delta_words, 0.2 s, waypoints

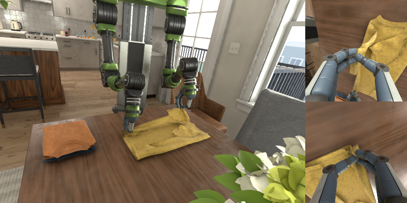R -67 422 623, -14 96 23, -26 -26 93, 0, tips 0 -5 141, 12 7 145, -12 7 145. L 201 351 786, -15 96 24, 51 28 -82, 0, tips 0 4 141, 12 -6 144, -12 -5 144. Base. Camera 465, 5 39 92, 99 -12 0

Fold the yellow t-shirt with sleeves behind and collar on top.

R right 4 near 6 tipaway 3 tipleft 2 open 1t500522486i500480490m500480490 L right 10 down 7 near 16 tipaway 3 tipleft 2t500478486i500520489m500518490
